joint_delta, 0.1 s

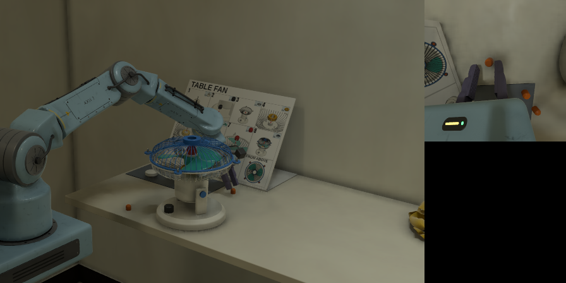R joints -13 73 -35 62 -3 56 -116, 730 -110 29, 3 -42 -91, -100 -9 1, 29. Torso joints 541. Camera -748 -1129 735, 77 56 -30, 60 -80 2

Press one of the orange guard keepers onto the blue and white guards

R503512498495500491508500
